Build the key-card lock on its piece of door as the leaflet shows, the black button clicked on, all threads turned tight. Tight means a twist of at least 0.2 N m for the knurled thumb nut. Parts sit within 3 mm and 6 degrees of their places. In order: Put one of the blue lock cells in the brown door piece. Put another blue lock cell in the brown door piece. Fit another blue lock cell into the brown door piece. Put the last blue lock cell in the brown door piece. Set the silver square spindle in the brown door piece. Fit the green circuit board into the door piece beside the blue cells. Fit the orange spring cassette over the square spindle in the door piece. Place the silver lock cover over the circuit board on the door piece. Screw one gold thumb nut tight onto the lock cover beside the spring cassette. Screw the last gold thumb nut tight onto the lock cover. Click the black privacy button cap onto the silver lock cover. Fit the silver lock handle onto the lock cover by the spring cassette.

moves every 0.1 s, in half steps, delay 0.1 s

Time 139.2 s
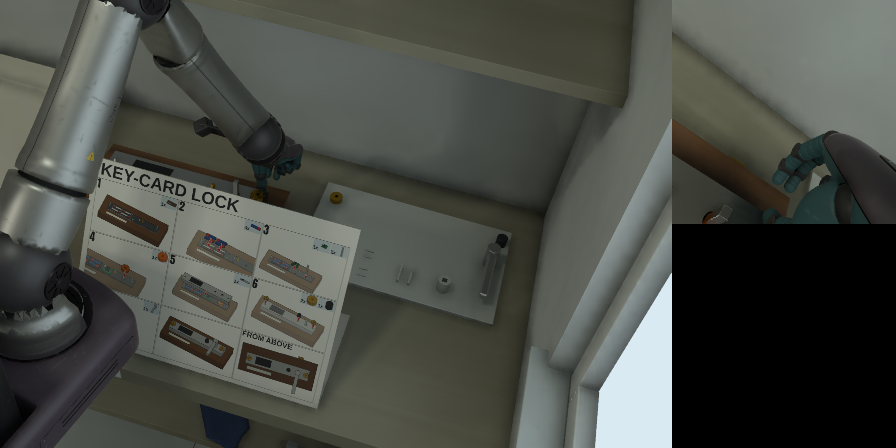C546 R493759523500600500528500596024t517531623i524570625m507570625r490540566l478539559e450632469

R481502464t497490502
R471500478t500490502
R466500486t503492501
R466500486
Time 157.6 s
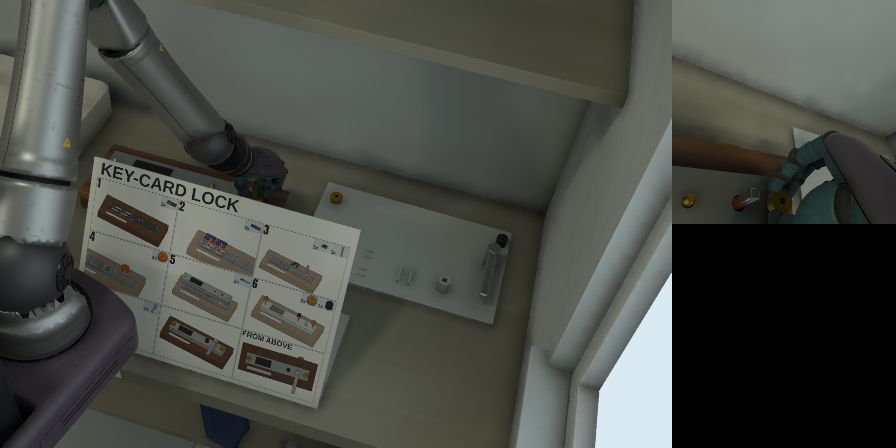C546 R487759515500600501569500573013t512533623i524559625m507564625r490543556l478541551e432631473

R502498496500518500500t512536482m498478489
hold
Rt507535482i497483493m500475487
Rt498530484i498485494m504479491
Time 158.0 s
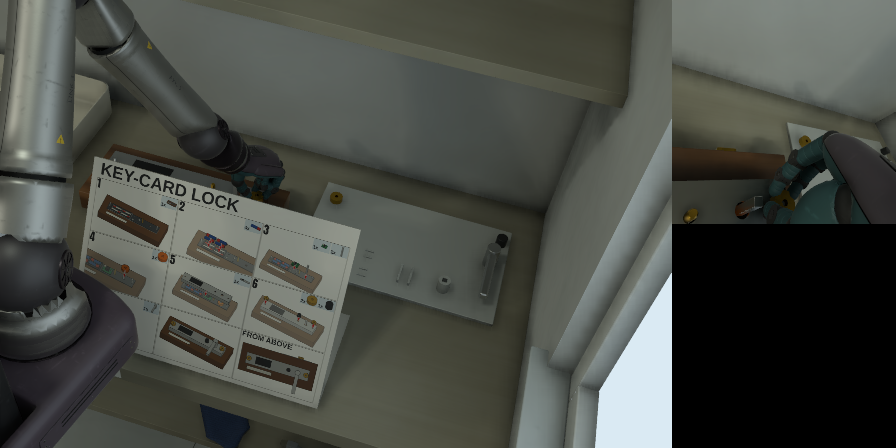C546 R486759516500600501575500566005t522540622i523555623m501563624r490543556l478541551e427632475

Rt495518490
Rt494520489i496486494m501483492
R500500491i495484493m502482491
Rt495520489
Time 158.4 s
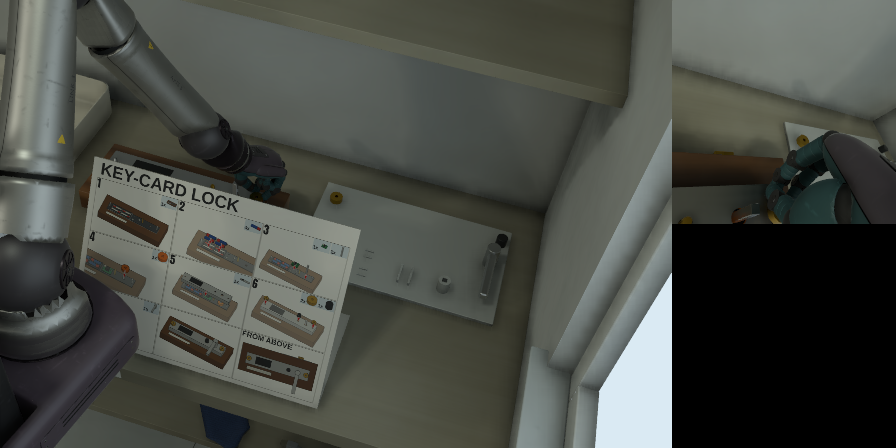C546 R488759515500600501576500565000t526551618i524556625m502557624r490543556l478541551e427632475

Ri497480491
Ri500479491m500485492
hold
Rt496519488
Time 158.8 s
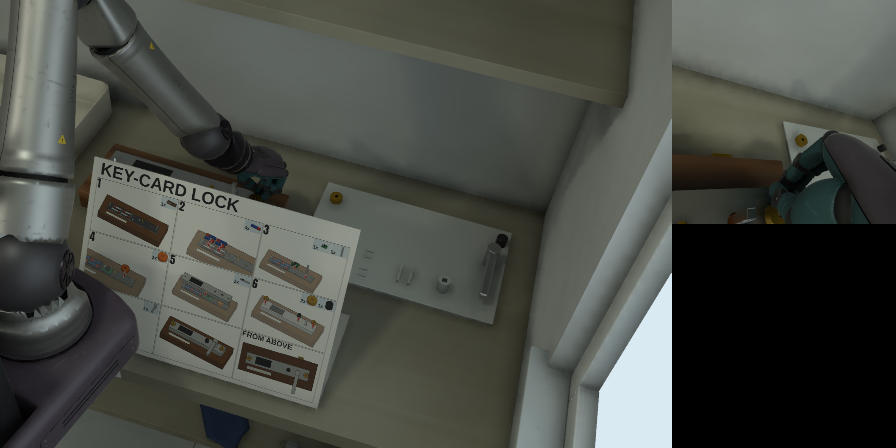C546 R488759515500600501577500564000t524553618i519558625m507554624r490543556l478541551e428632475

Rt496520488i496477490m496485492
R499498497500500500500
hold
hold
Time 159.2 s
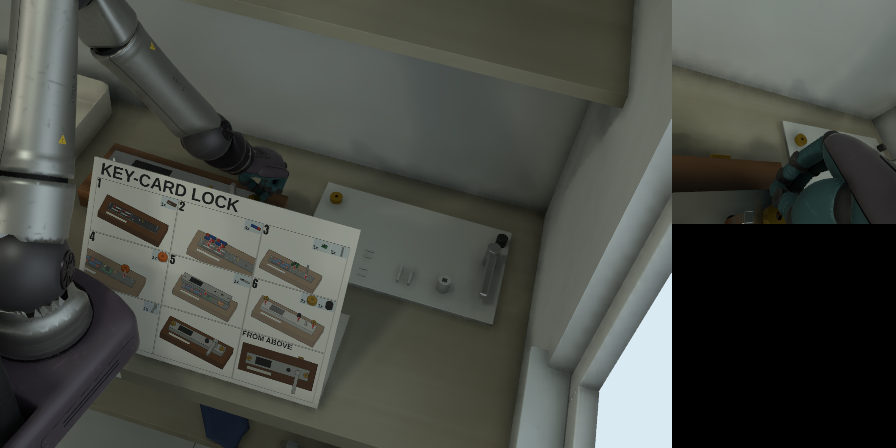C546 R488759515500600501577500564000t522554618i520559626m505550623r490543556l478541551e428632475

Ri500475490
hold
hold
R499498497500500500500t498520487m500492495
Rt499519486i498476489m500492495
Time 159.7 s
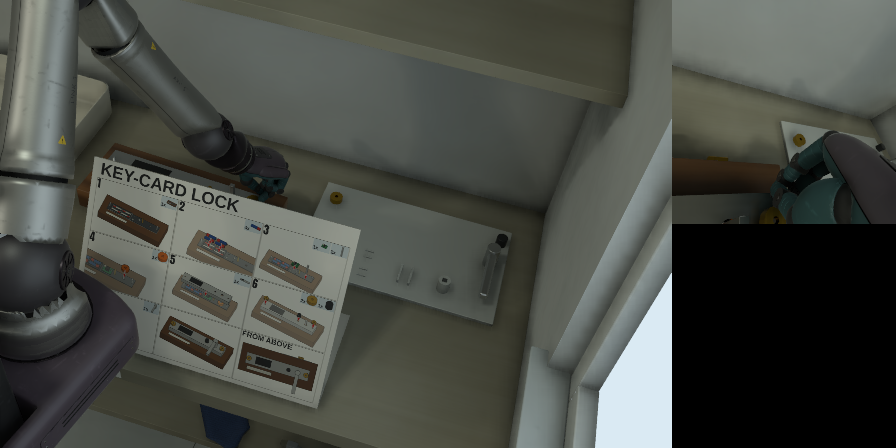C546 R489759515500600501577499564000t522554618i521559627m505546620r490543556l478541551e428632475

Ri498476490
Rt498518486i496477490
R496500498t499517487i491481492
R501498498500500500500t501512491i494491496m499494496
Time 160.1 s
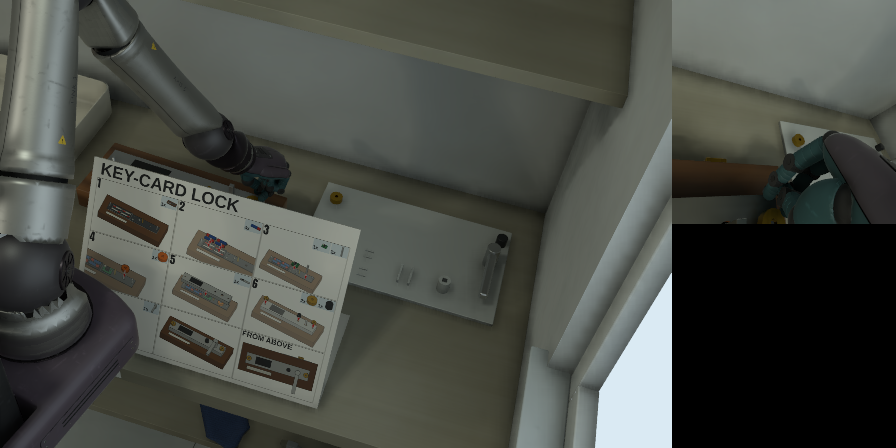C546 R489759515500600501577499564000t518558615i527548623m506544620r490543556l478541551e428632475

Rt501512490m499495496
R499498497i497487495
Rt501512489i496489495m499498498
Rt500512489i496490496m499499499
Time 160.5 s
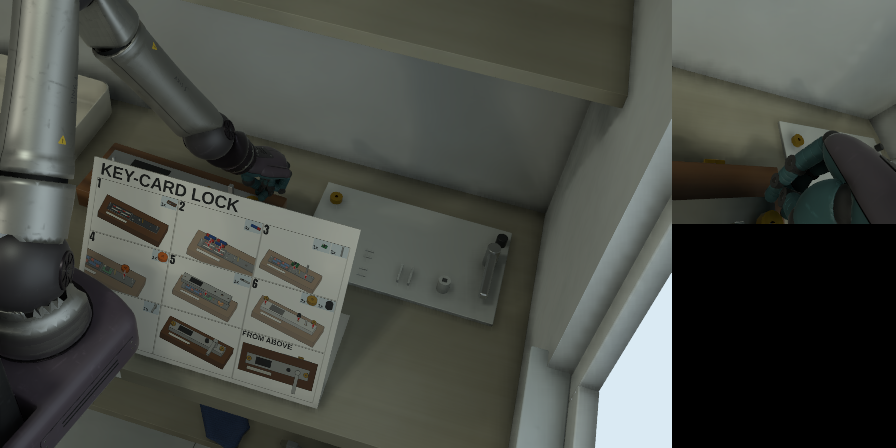C546 R490759515500600501577499564000t518557614i525549624m505542617r490543556l478541551e428632475

Rt499509491i496492497m498501499
Rt498495499i499502501m499511504r500499502l501499502
Rt499473508i502520506m499522507r500499504l501498505
Rt499464510i503527506m500526508r500498506l501498508
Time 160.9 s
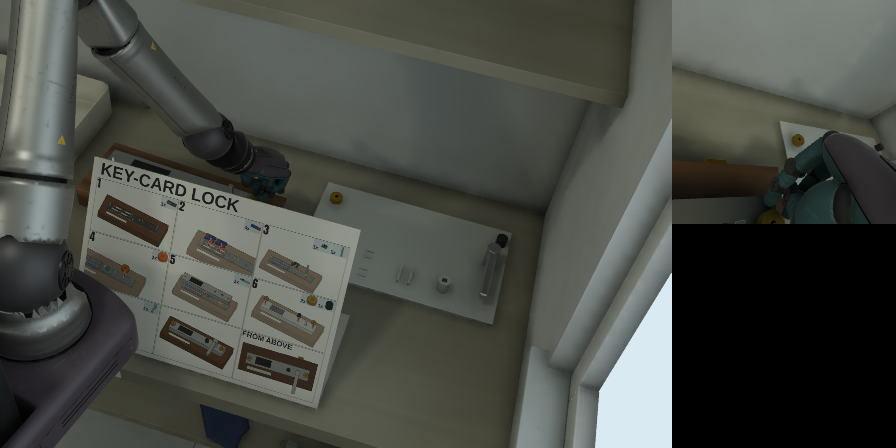C546 R489759515500600501577499564000t515559610i525546623m504544617r490543557l478541551e428632475

Rt499468509i503524504m501520505r500499504
Rt499481505i500511501m502511502
Rt500484506i499506500r500500502l500500502
Rt500483507i498504499m501501501
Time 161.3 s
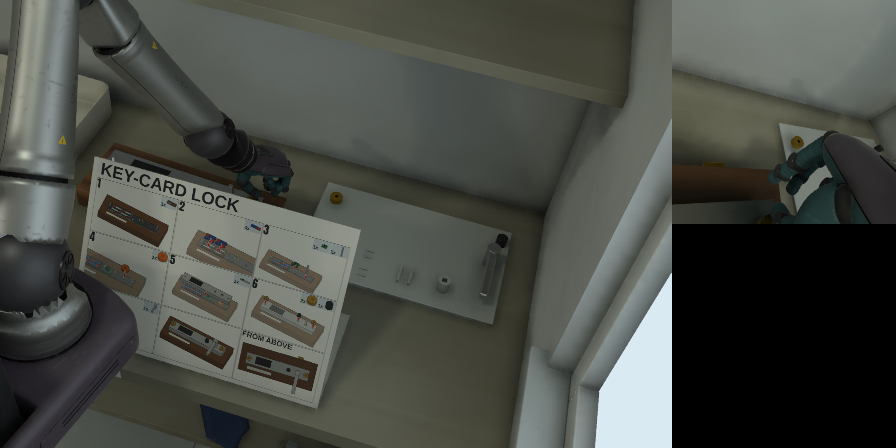C546 R490758515500600501577499564019t515537617i527571629m504570624r490541562l479539559e428632475

Rt501481507i499502498r500500502
Rt501479506i499502498r500500502
Rt501479506m501499500
Rt502479506i499498498r500499501
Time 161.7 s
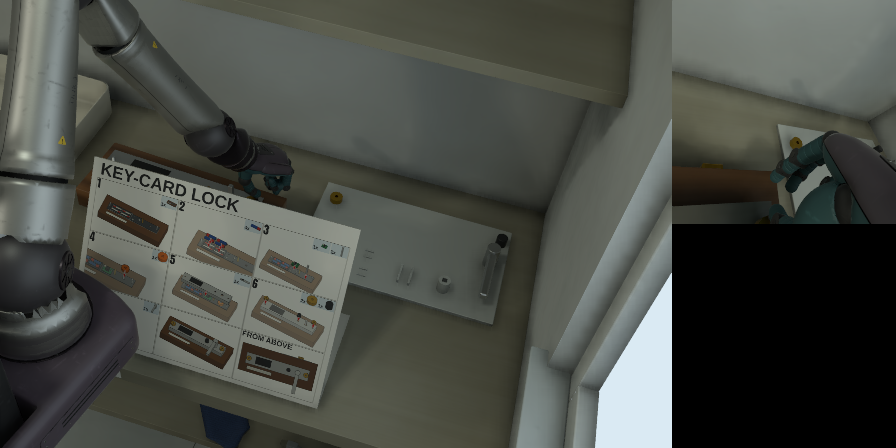C546 R490757515501600502577499564021t515536620i525573628m505571625r490541565l479539560e429632474

Rt502478506
Rt502477505
R491514491497494501500t502475504i500499499
R484516491496478503500t503473504i499499499m500499500
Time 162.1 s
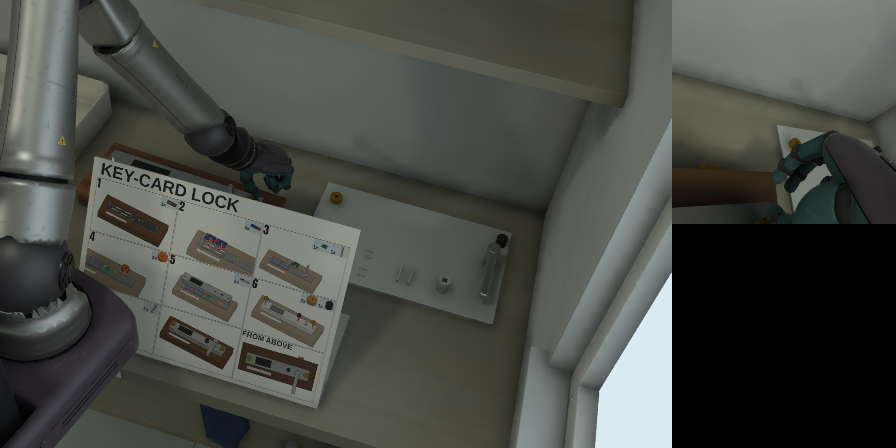C546 R490757515501600502577499564020t516536622i524571626m506571625r490540566l479539560e429631474

R479516489496460503500t503471504
R481516490497438501500t503469503
R483516489499420502500t503466503e614490457
R486516488499410502500t503463503e629496447
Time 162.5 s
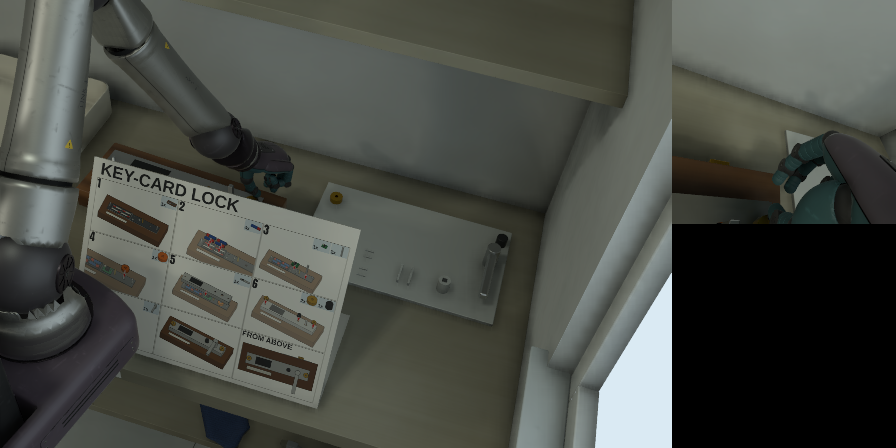C546 R490757516500600501566499575017t515537622i523570625m506570625r490540566l479539560e436629471

R489514487499406502500t503460503e627504446
R492514485499404502500t503458502e608514456
R493514483497404501500t503456501
R495514479497406501500t502455501
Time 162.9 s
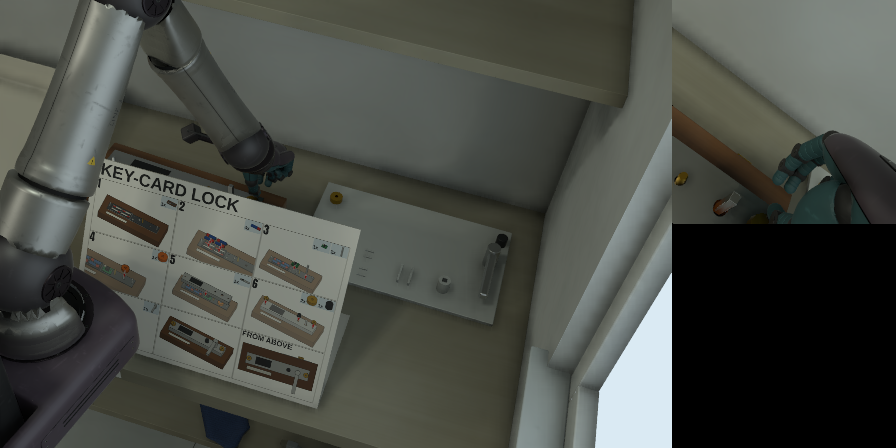C546 R489757517500600501524499597019t516536622i523570625m506570625r490540566l479539560e454628462

R496514478497414501500t502455501
R498516474497428501500t501456500
R503516474497444501500
Rt501459499
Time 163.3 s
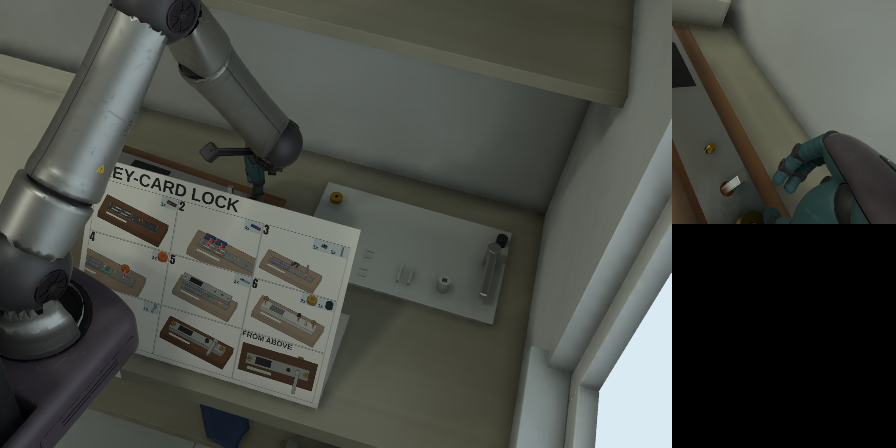C546 R488757517500600502477499597024t517531623i523570625m506570625r490540566l479539560e460631461

R501506489499482502500t501493499
Rt497523501
Rt497529501
Rt498521500
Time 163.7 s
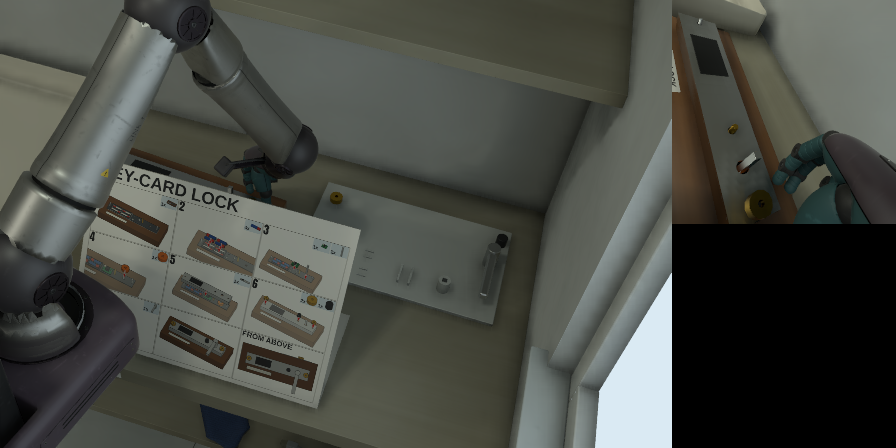C546 R489759514500600500464500593053t517502625i523570625m506570625r490540566l479539560e463634462

Rt500511499
Rt500504500
hold
R498500495500504500500
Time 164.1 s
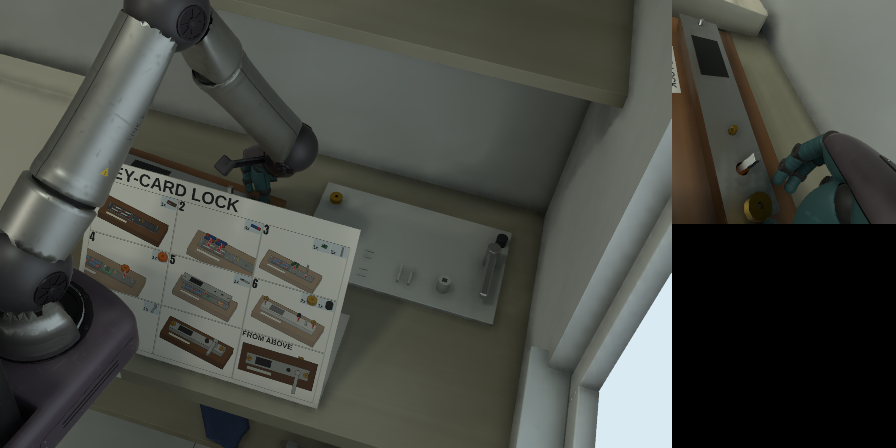C546 R488759514500600500463500593031t515523624i523570625m506570625r490540566l479539560e463634463

R497500489500512500500
R493500483500522500500
R491500479501530498500
R489500478501536498500
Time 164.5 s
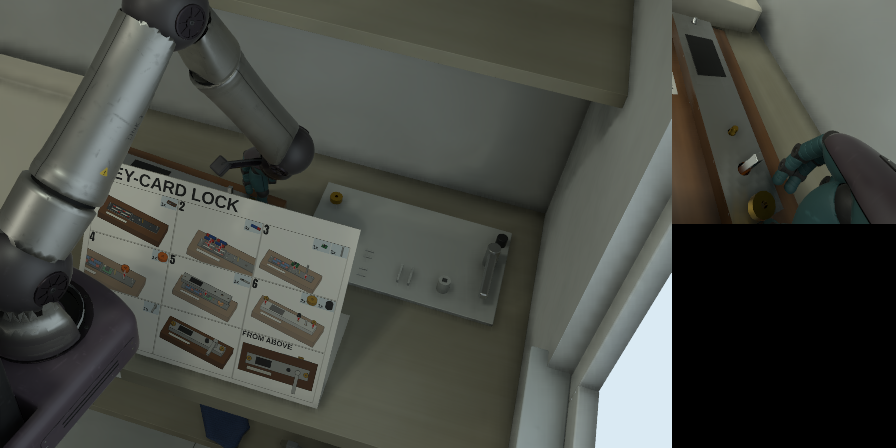C546 R488759513499600500469500595031t515523625i523570625m506570625r490540566l479539560e462633462

R488500480500538500500
R490500485500534500500
R491500488500528500500
R495500493500518500500
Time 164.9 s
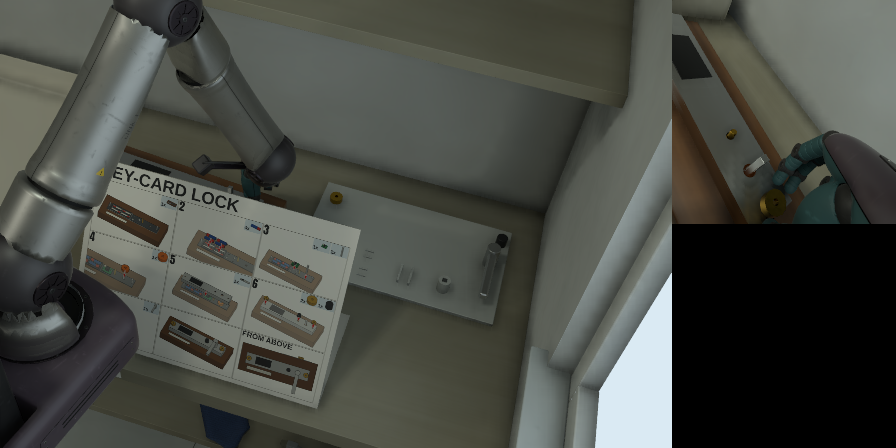C546 R486759510500600500488500599031t515523625i523570625m506570625r490540566l479539560e461630459

hold
R499498497500504500500
hold
hold
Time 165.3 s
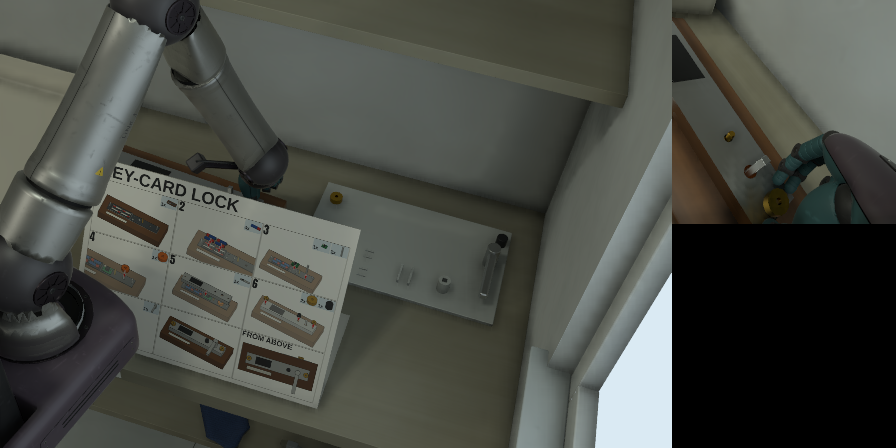C546 R486759510500600500494500600031t515523625i523570625m506570625r490540566l479539560e460629459

R497500496t500504500i500497500m500497500
Rt500506500i500495500m500495500
Rm500495500
Rt500505500i500495500m500495500
Rt500505500i500495500m500495500
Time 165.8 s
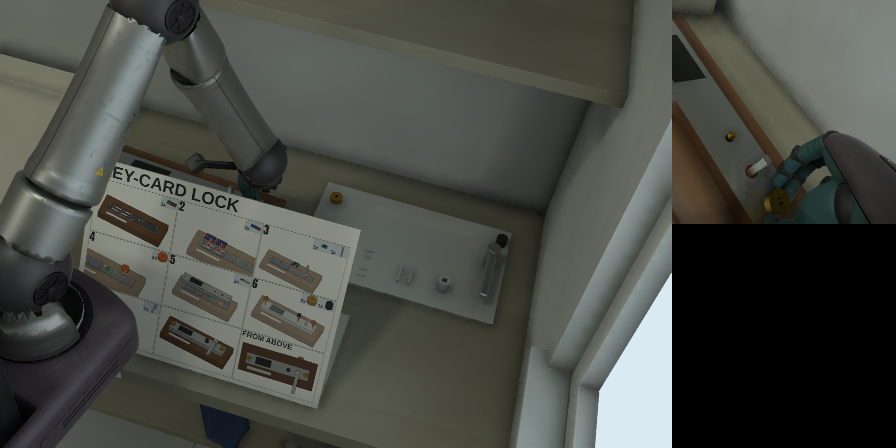C546 R486759510500600500494500600022t515528625i523566625m506565625r490540566l479539560e460629459

R499498497500502500500t500500499i500495500m500495500
R499500497500508500500t501508498i500496499m500497499l500500499
R499500497500514500500t503524491i498490496m499490495r500501498l500500498
R499500497500518500500t505537483i497483492m499484491r500500497l501500497
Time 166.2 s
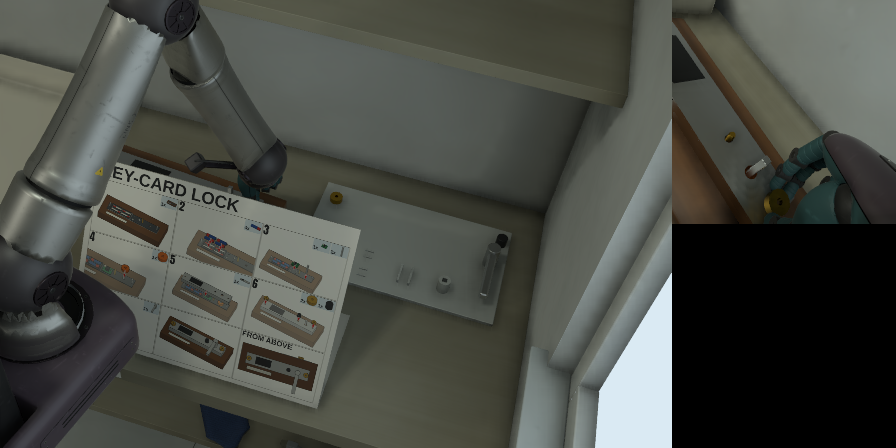C546 R486759510500600500495500600018t515529624i524563626m506562626r490540566l479539560e460629459

R498498499500520500500t506539481i497481492m499482490
R500498500500522500500i497480492r500500497l501501497
R498498499500522500500r500500497
R500498500500524500500l500500498
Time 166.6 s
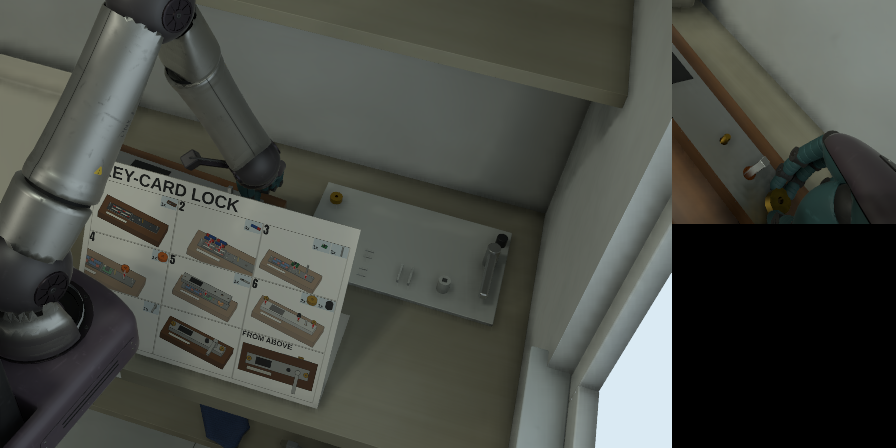C546 R486760510500600500505500600015t513532624i523562625m506562625r491540562l479539556e459628459

R501498498500522500500r500500497l500500498
R501498498500524500500
R501498498501522498500t511538481i498482493m499482491r499501497l500501498
R502498496501524498500
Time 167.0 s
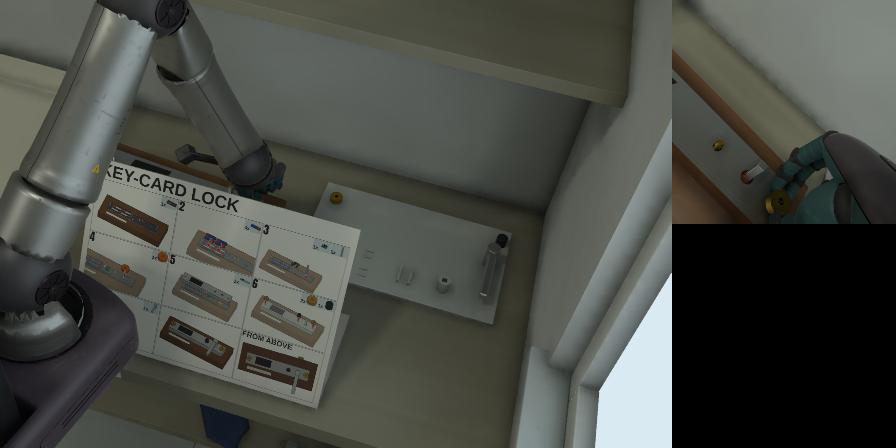C546 R485760510499600500517500599014t510532624i523561625m506562625r491540559l479540554e457627459

R501498498501522498500
R501498498500518500500t513538481m498481490r500501499l500501498
R501498498500514500500
R501498498500510500500
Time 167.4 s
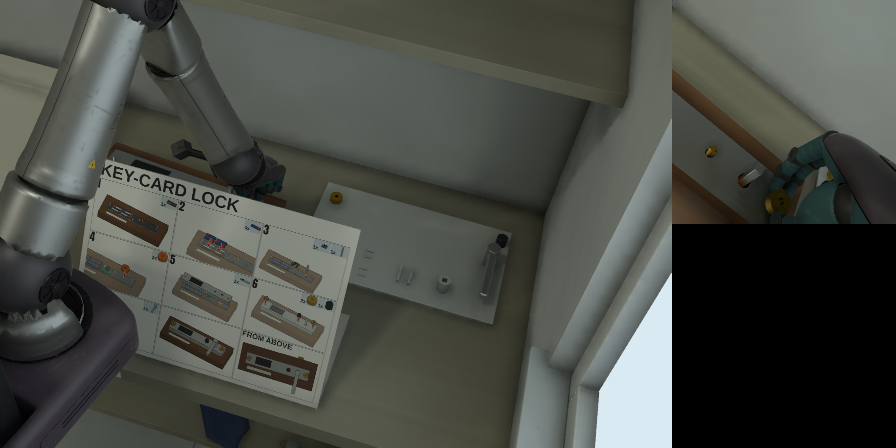C546 R485760510500600500528500596014t510532623i525560625m508562625r490541557l478541552e453627461

R499498497500510500500t515538481m496480490r500501499
R499498497500510500500
R501498498500510500500
R500498500500508500500t516537481i495481492m503487494r500501500
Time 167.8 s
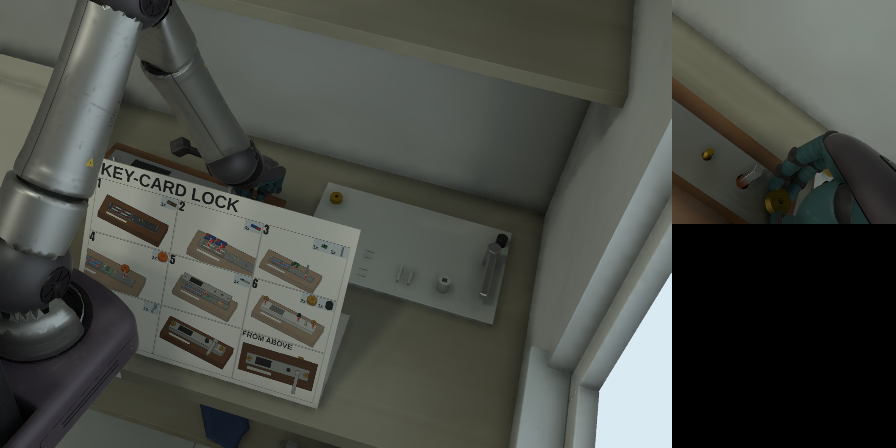C546 R486760509500600500533500594011t510533623i525561625m503558624r490542556l478542551e452627462

R500498500500508500500i495480491m504489494
R499498502500508500500
R495498502500508500500
R495498502500508500500i494478490m499487493
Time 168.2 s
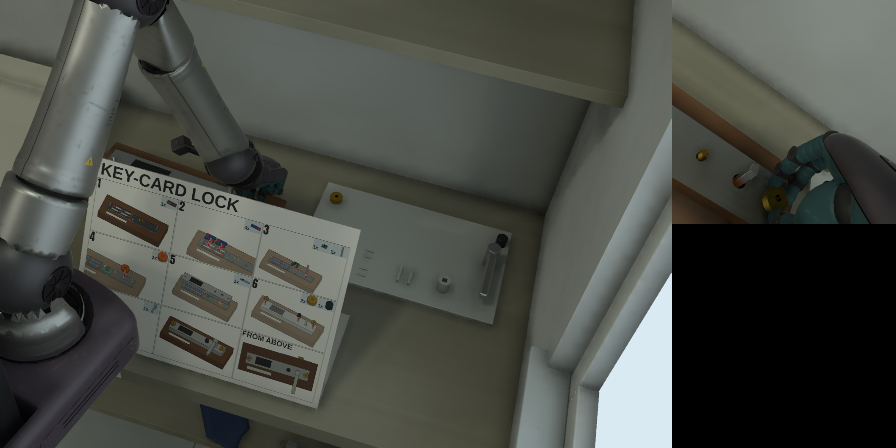C546 R486759509500600500537500593011t513534623i526562625m506558624r490543556l478542551e451627462

R495498502500508500500
R495498502500512500500
R495498502500516500500
R495498502500516500500t516537480i493478490m501488494
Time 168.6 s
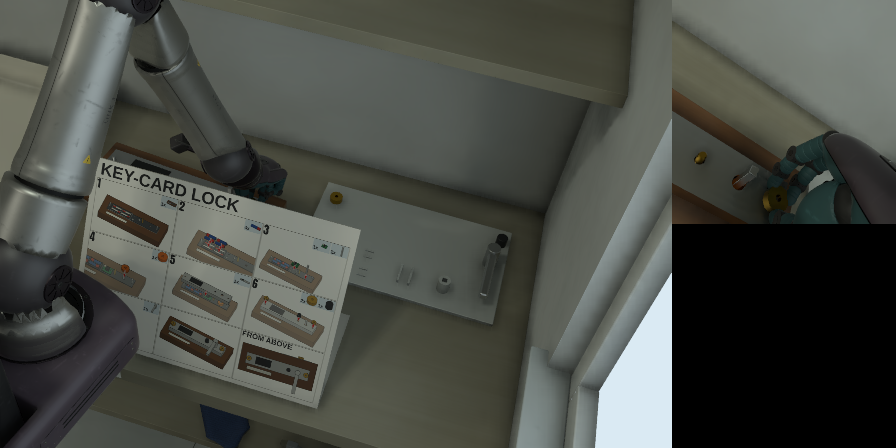C546 R486760509500600500541500591010t512534623i527561625m504557623r490543556l478542551e449627463

R496498503500514500500
R496498503500510500500t517537480i492477489
R494498503502508501500
R495498502500508500500
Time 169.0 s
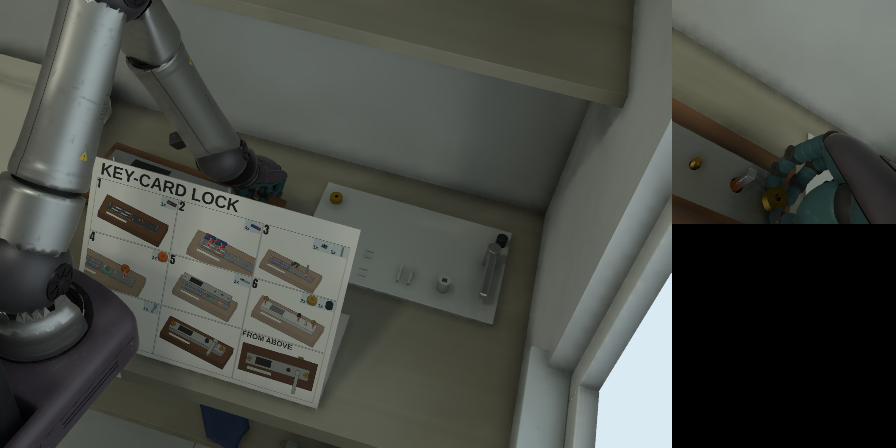C546 R486760509500600500548500588010t511534623i527562625m504557623r490543556l478542551e446627465

R496498500500498500500t517537480i502478491m501490495
R496498500
Rt515537480i503477491m501495497
Rt512534482m500497498
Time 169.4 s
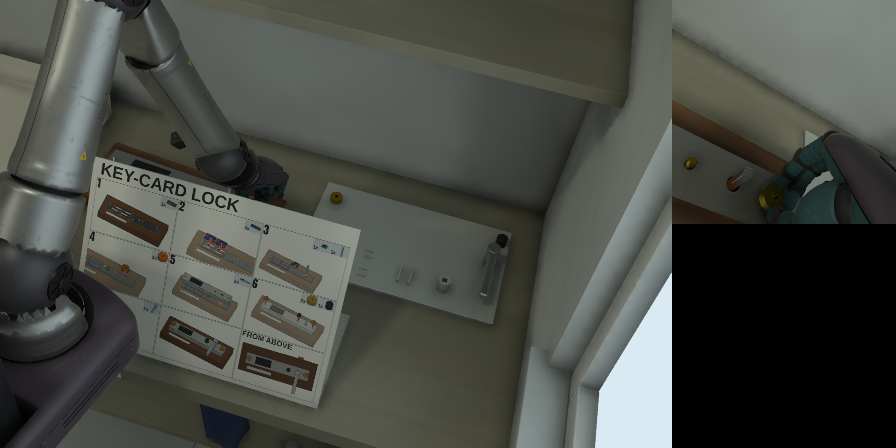C546 R487759508500600499549501587006t516535623i520565625m505548619r490543556l478542551e446627465

Ri498474490
R498498499500500500500
hold
Rt510533482
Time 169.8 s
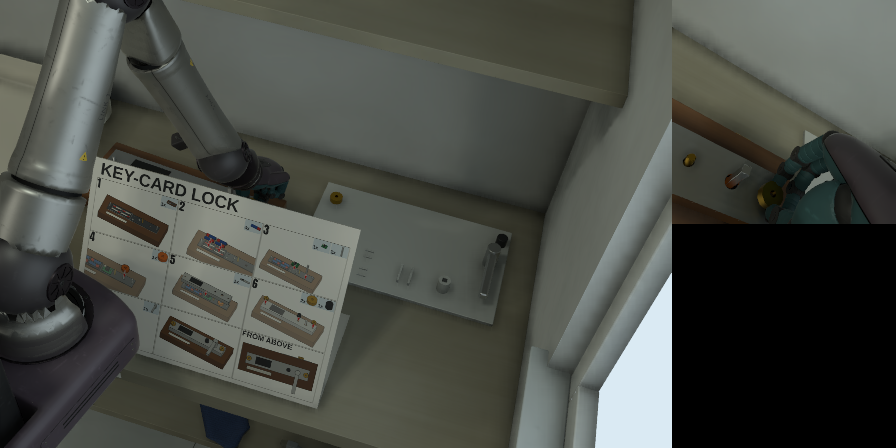C546 R488759508500600499549500587005t517536623i523565625m505546617r490543556l478542551e446627465

hold
R499498497500500500500t509532483i497474489m500501500
hold
hold
R497498501t509531484i501473490m500498500
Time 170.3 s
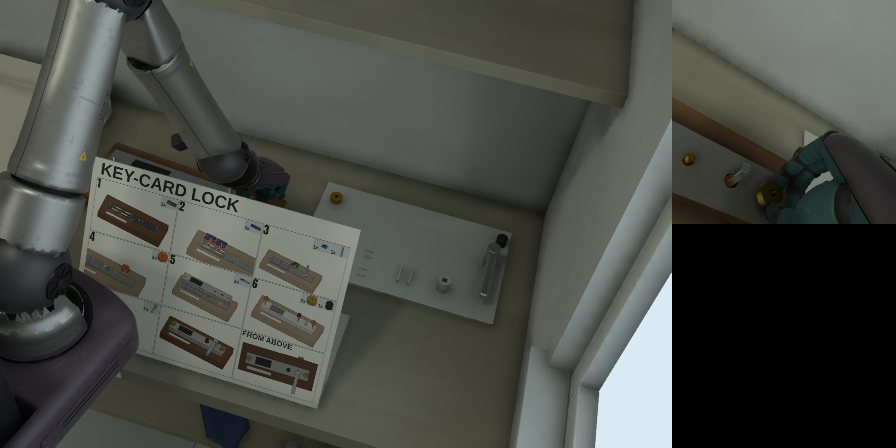C546 R488759508501600499549500587002t517538622i518564625m505546617r490543556l478542551e446627465

Rt506526487i502478492
Rt501528484i499480492m500498500
Rt499518489i496483493m500496499
Rt502517489
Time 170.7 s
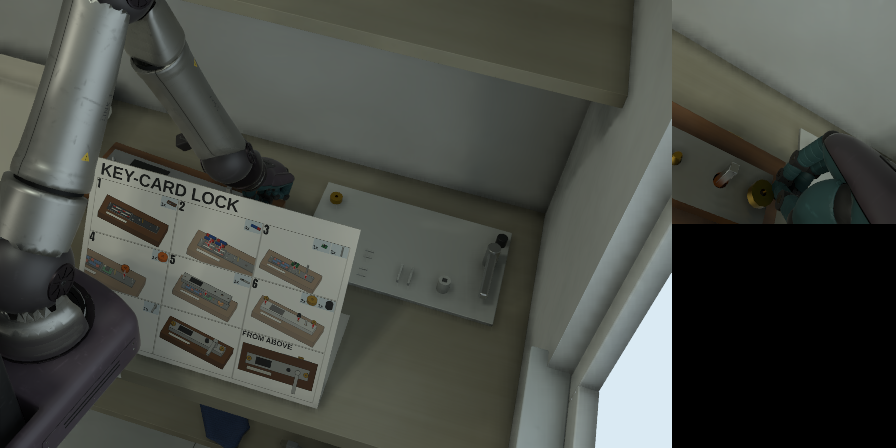C546 R489759508501600500550500587000t517554617i520557624m505544617r490543556l478542551e446627464

Rt502516489i499482493m499498500
Rt499506494i497489496m499503502r500499501l500499501
Rt497486503i499503500m500515506r500499504l501498505
Rt497468507i501514502m500522507r500499506
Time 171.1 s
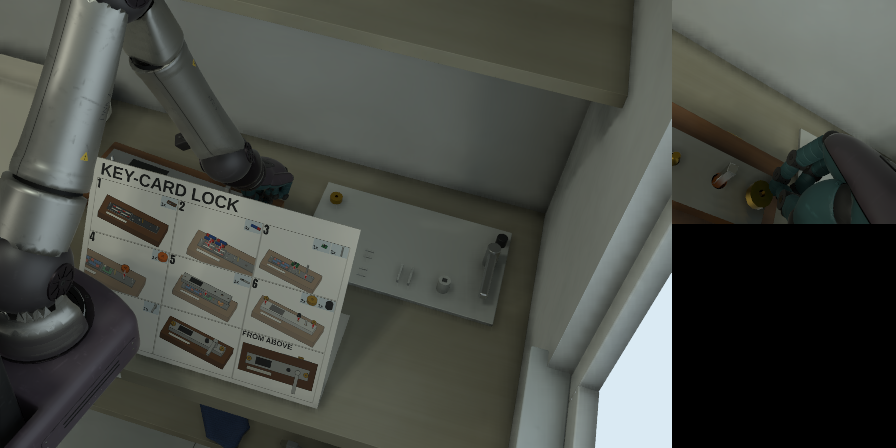C546 R489759508501600500550500587000t517555616i524557625m505543618r490543556l478541551e446627465

Rt497470506i501517502r500499505l501499507
Rt498476504i501515501m501516503r500500502
Ri499505500r500500502
Rt501497502r500500502
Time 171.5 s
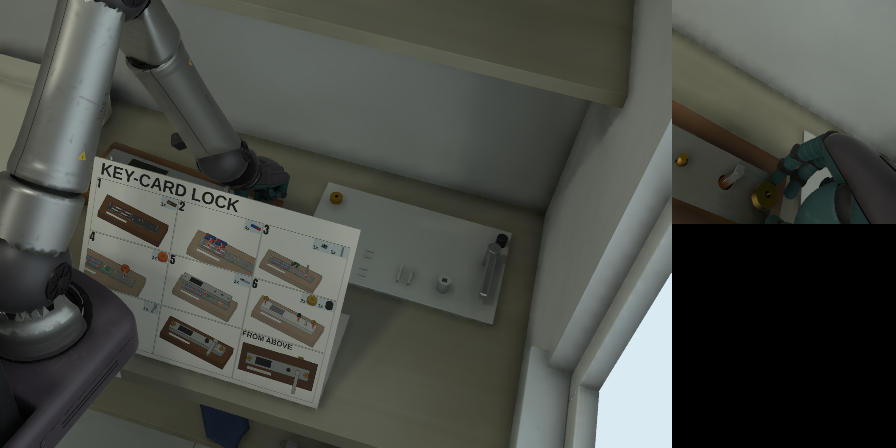C546 R487759508501600499549500587030t514524622i525572627m505566625r490541562l479539558e446627465

Ri499498500l500500501
Rt501502501i500498500r500500502
Ri500498499
Ri500497499r500499501
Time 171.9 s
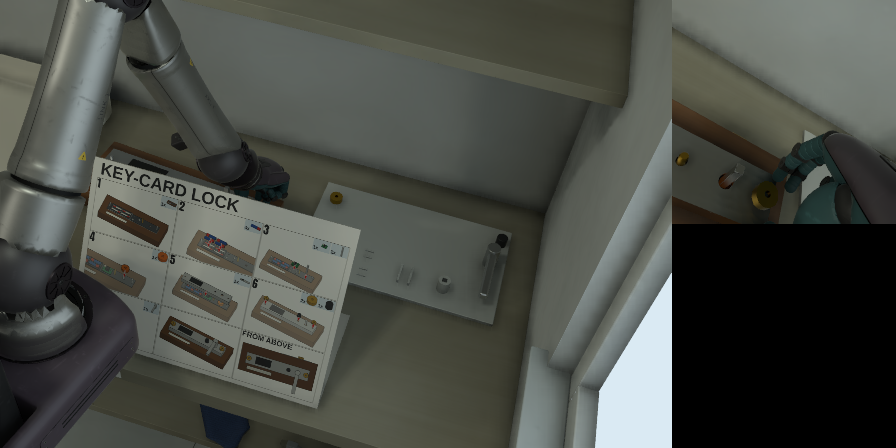C546 R488759508500600499549500587035t515522624i524573626m506571626r490541565l479539560e446627465

hold
Rt500501500r500499501
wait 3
R498496499
R496476503
R493452512502500501500
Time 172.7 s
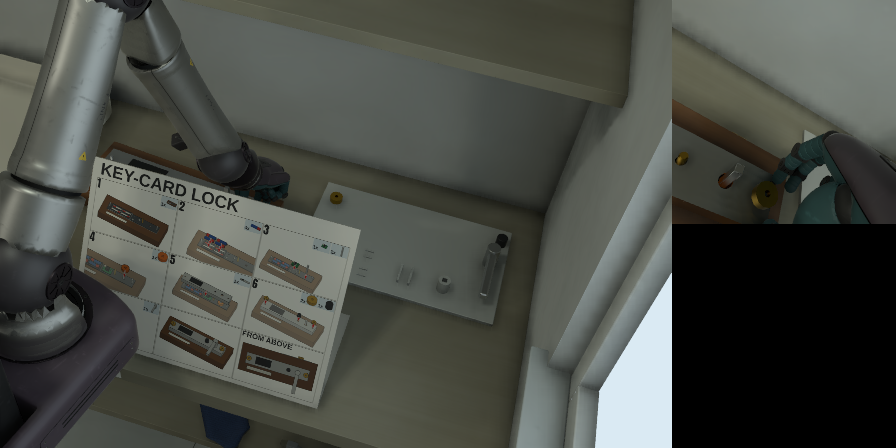C546 R488759508500600499549500587033t515523624i524571626m506571626r491540566l479539560e446627465

R516442538502510501500
R546448570502524501500
R577464598500536500500
R591480613500544500500
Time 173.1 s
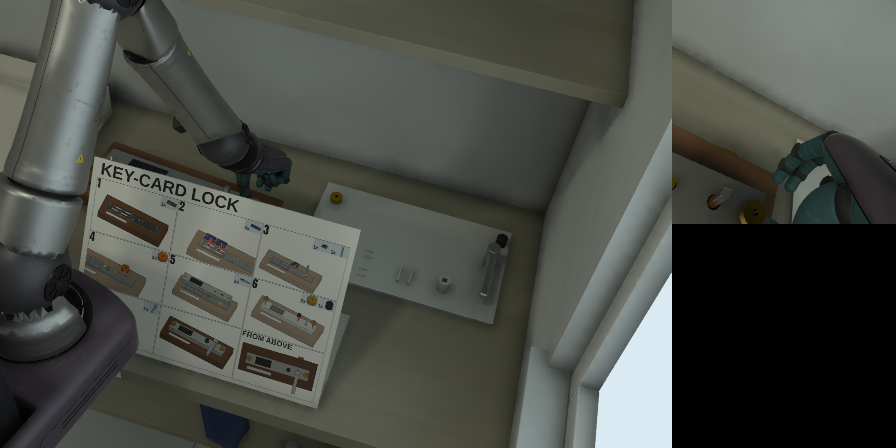C546 R489752512500600500552500585033t515523624i524570626m506571625r491540566l479539560e446623460

R599494615502538501500
R604508606502526501500
R608532579502498501500
R608556545500468500500
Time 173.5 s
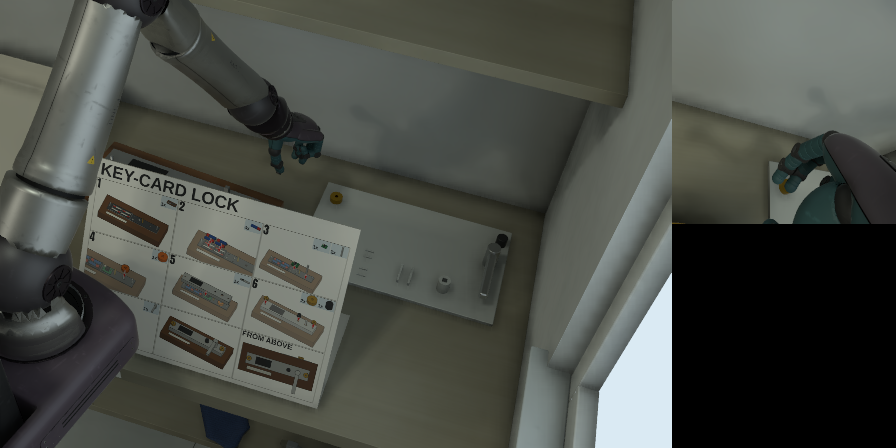C546 R504751530499600500569501573033t515523624i524571626m506571626r491540566l479539560e452630465

R600570513500448500500e705600420
R587574495503440499500
R563564489505452498500
R537554490
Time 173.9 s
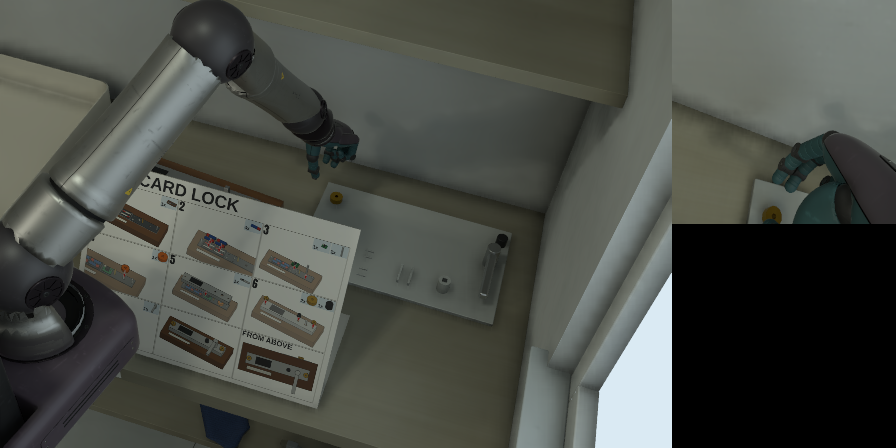C546 R519761536499600498553502585033t515523624i524571626m506571626r491540566l479539560e480644458

R515536494
R502522496503494499500
hold
hold
